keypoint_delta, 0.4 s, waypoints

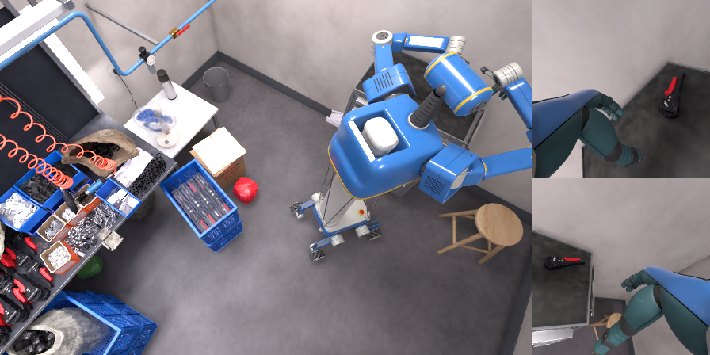R 999 1020 846, 0 100 0, 94 0 33, 96, tips 15 -12 123, 21 106 124, 4 106 125. L 931 1136 1153, 0 100 -1, -62 -1 -79, 68, tips 15 -5 124, 21 -88 125, 4 -88 125. Base. Camera 1559, -1 91 42, 100 1 0

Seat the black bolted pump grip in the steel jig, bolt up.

R500500498 L641576491537501486467499519t500500500i500500500m500500500 B500500500
